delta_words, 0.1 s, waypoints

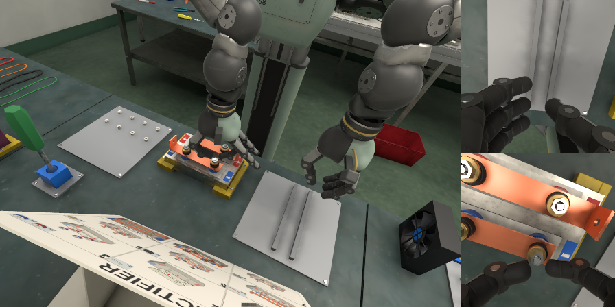R 16 430 396, 0 100 0, 100 0 -2, 12, tips 0 -15 128, 23 101 131, 0 14 130, -23 101 131. L 239 378 303, -2 100 0, -92 -2 39, 14, tips 0 16 145, 23 -15 146, 0 -15 147, -23 -15 146. Base. Camera 517, 9 72 69, 99 -12 0

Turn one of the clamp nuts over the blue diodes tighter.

R left 2 down 8 tipaway 0 open 1t500500501i500502498m500500501r500502498 L right 0 tipaway 0 close 1t500500500i500500500m500500500r500500500 B500500500
